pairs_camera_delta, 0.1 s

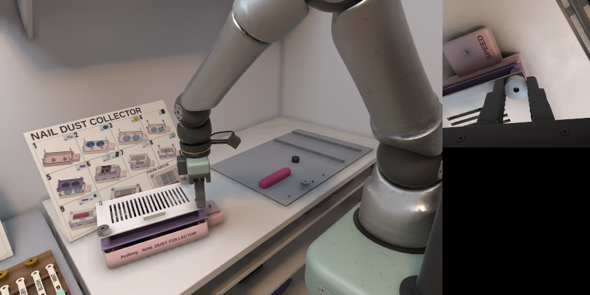R -50 123 697, 4 92 39, 16 38 -91, 24. Base. Camera 492, -5 -92 -39

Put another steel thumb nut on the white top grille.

position x=+0 y=+1 z=+0 grip=+11 | base forward=+0 left=+0 turn_left=+0.0
